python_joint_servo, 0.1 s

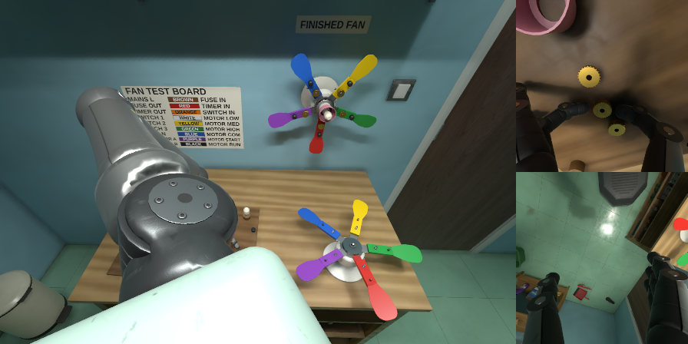R joints -39 143 49 101 -77 37 54, 522 -269 453, 0 0 -100, 0 100 0, 126, tips 0 -75 145, 23 74 147, 0 74 147, -23 74 147. L joints 71 105 -134 105 -28 -7 20, 144 574 9, 2 -2 -100, -45 89 -3, 35, tips 0 27 129, 23 -103 129, 0 -25 131, -23 -103 129. Torso joints 873. Base. Head 64 42. Camera 90 77 786, 32 66 -67, 90 -44 0
right.servo_j([-0.681, 2.494, 0.854, 1.766, -1.346, 0.639, 0.938])
right.gripper.move(0.126)
right.move_thumb(0.000, -0.075, 0.145)
right.move_index(0.023, 0.074, 0.147)
right.move_middle(0.000, 0.074, 0.147)
right.move_ring(-0.023, 0.074, 0.147)
left.servo_j([1.248, 1.829, -2.331, 1.828, -0.482, -0.120, 0.345])
left.gripper.move(0.035)
left.move_thumb(0.000, 0.027, 0.129)
left.move_index(0.023, -0.103, 0.129)
left.move_middle(0.000, -0.025, 0.131)
left.move_ring(-0.023, -0.103, 0.129)
torso.move(0.873)
base.move(0.000, 0.000, 0.000)
head.move(1.114, 0.739)

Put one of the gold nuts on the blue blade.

left.servo_j([1.246, 1.827, -2.329, 1.827, -0.484, -0.118, 0.338])
left.gripper.move(0.031)
left.move_thumb(0.000, 0.023, 0.129)
left.move_index(0.023, -0.102, 0.130)
left.move_middle(0.000, -0.022, 0.131)
left.move_ring(-0.023, -0.102, 0.129)
